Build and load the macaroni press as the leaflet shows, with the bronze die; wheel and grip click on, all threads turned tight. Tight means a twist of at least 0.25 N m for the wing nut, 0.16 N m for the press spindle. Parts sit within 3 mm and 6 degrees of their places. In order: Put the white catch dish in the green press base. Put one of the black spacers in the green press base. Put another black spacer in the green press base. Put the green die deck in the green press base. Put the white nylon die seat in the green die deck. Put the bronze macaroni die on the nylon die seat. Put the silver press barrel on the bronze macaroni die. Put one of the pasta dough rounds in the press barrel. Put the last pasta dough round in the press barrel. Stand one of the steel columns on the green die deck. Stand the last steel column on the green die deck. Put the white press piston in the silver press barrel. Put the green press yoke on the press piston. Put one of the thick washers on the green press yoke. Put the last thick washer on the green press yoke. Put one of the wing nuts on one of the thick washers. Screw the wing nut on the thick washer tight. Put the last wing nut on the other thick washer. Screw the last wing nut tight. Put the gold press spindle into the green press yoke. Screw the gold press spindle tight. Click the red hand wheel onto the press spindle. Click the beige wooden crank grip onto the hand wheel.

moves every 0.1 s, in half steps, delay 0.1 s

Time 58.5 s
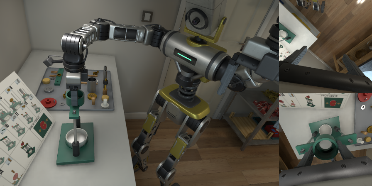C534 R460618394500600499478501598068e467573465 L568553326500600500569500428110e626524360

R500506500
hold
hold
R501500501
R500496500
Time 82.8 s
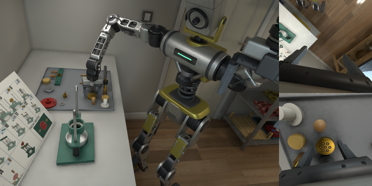C534 R458681481500600500407500462072e478583535 L568553326500600500569500428110e627524360

R500500500500500500495
R500500500
R500500500501500499495
hold
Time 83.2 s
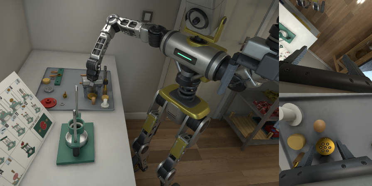C534 R458681481500600500407500462067e478583535 L568553326500600500569500428110e627524360

R500500500500500500495
hold
R500500500500500500495
hold
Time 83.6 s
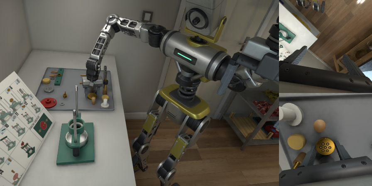C534 R458681481500600500407500462057e478583535 L568553326500600500569500428110e627524360

R499500499500498500495
hold
R500500500500500500495
hold
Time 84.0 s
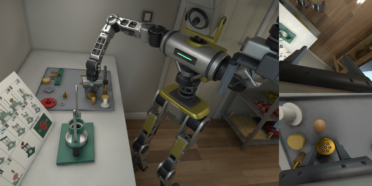C534 R458681481500600500408500462055e478583535 L568553326500600500569500428110e627524360

hold
R500482500
R501462499
R500432494
R505414485500496500500
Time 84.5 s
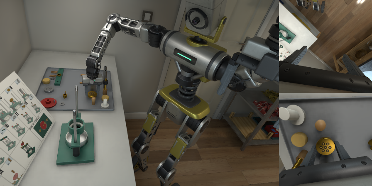C534 R458676480500600500408500462055e479582537 L568553326500600500569500428110e627524360

R515418452500486500500
R529438417500474500500
R536456396500468500500
R541466389500466500500
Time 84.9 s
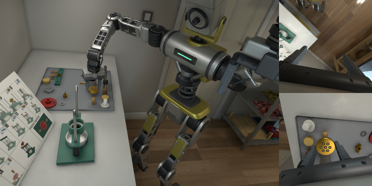C534 R464659465500600500415500447055e475581532 L568553326500600500569500428110e627524360

R543470389500464500500e450506407
R543470389500464500500e454500397
R542470388500466500500e461500393
R542468388497466500500e471498389
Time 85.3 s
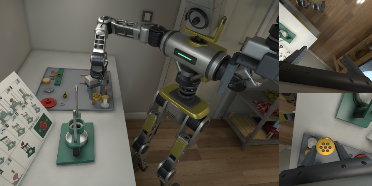C534 R472654444500600501429500429055e468582517 L568553326500600500569500428110e627524360

R543468389497464500500e480494389
R543468389500464500500
R543470389500466500500
R536470390500466500500
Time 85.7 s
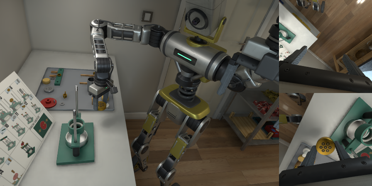C534 R481648421500600500450500413055e463581492 L568553326500600500569500428110e626524360

R515478400500470500500
R488484412497476500500
R462496440497486500500
R444504465499492501500
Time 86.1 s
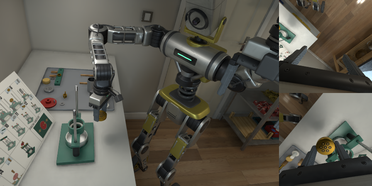C534 R481644399500600500469500405055e466581469 L568553326500600500569500428110e626524360

R438508479
R438508485
R441510487
R444508487
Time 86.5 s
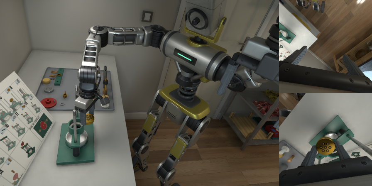C534 R469645396500600500471500404055e467582468 L568553326500600500569500428110e626524360

R451506489
R461504491
R479502495
R493500498
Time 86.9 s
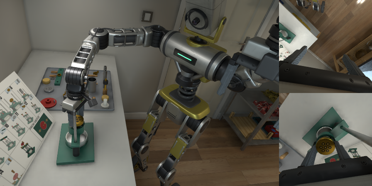C534 R460647394500600500471500404055e468583465 L568553326500600500569500428110e626524360

R500498500500500500500
hold
hold
R501504501
R501508501
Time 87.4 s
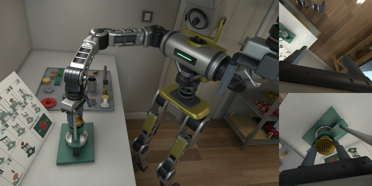C534 R459647393500600500471500404055e468583465 L568553326500600500569500428110e626524360

R501510501
R501510501
R501510501
R500510500
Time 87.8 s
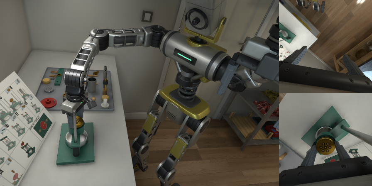C534 R460650394500600500471500404055e468584465 L568553326500600500569500428110e626524360

hold
hold
hold
R500498500500500500510
hold
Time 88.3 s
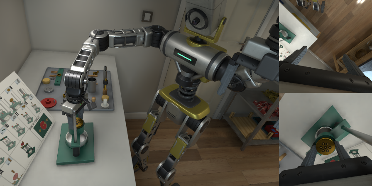C534 R460651394500600500471500404055e468585465 L568553326500600500569500428110e626524360

hold
hold
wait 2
R504500502
R518498505
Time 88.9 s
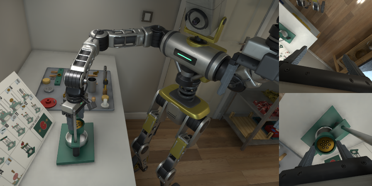C534 R460651394500600500471500404065e468585465 L568553326500600500569500428110e626524360

R537494509
R556490513
R572488517
R577488520e496488510
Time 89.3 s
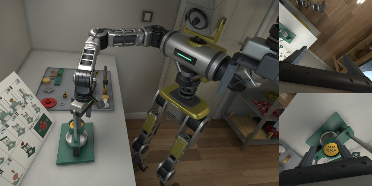C534 R469649396500600500471500404065e467584467 L568553326500600500569500428110e626524360

R577488523501502499507e495486513
R564490544501504499500
R545494570500508500500
R506502596500514500500
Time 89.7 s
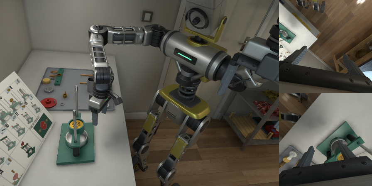C534 R485647406499600500468500405072e465581474 L569553326500600500569500428110e627524360

R474510611501520499500
R456516619501520499500
R454516619500520500500
R454514619500520500500
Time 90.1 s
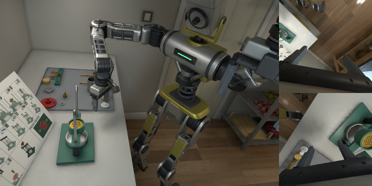C534 R479649427500600500456500410072e463582493 L568553326500600500569500428110e627524360

R452514618501520499500
R455516618501520499500
R458514618500520500500
R458514618500520500500
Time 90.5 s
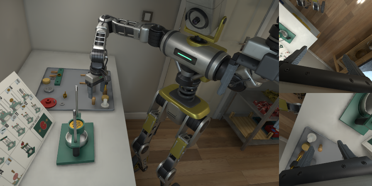C534 R469652452500600500443500418072e469581520 L568553326500600500569500428110e627524360

R458514618501520499500
R461514618501520499500
R464514615501520501500
R467512610501518501500
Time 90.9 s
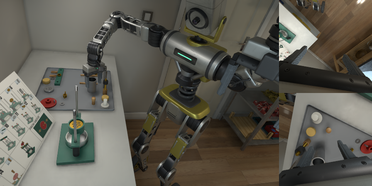C534 R460655477500600500432500427072e481579540 L568553326500600500569500428110e627524360

R471510597500516500500e556494549 Le500502500
R479508573500512500500
R488506548500508500500
R494504525
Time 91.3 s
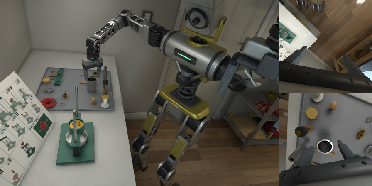C534 R455657496500600499424500435072e493577551 L568553326500600500569500428110e627524360

hold
hold
hold
hold
R499514499
